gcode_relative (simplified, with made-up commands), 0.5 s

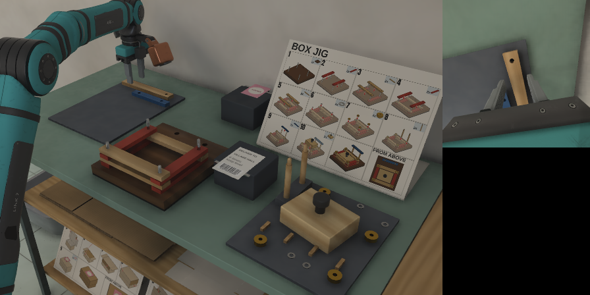R 947 211 46, 0 0 -100, 99 -13 0, 45. Base. Camera -252 -759 730, 74 40 -54, 47 -88 -1

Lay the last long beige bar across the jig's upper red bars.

G91 G1 X-0.6 Y-1.8 Z-1.5
